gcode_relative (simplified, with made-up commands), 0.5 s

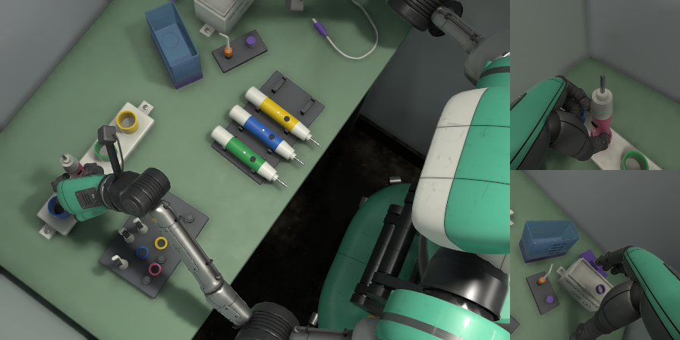R 575 -224 208, 0 0 -100, 100 0 0, 96, tips 15 -12 123, 21 106 124, 4 106 125, -13 107 122, -28 104 102. L 747 187 96, 43 -37 -82, -66 -75 0, 16, tips 16 -25 124, 15 -67 125, 7 -45 63, -10 -43 56, -22 -42 51. Base. Camera 344 348 1309, 9 -24 -97, -91 -42 2

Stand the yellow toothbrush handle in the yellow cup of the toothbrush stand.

T2 G91 G1 X-21.8 Y19.1 Z23.5 A0.0 B0.0 C0.0 S21.4
T2 M100 (thumb) 0.2 2.7 -0.1
T2 M100 (index) 0.0 -5.0 0.1
T2 M100 (middle) 0.0 1.3 9.8
T2 M100 (ring) 0.2 1.6 6.6
T2 M100 (little) -0.6 1.9 6.1
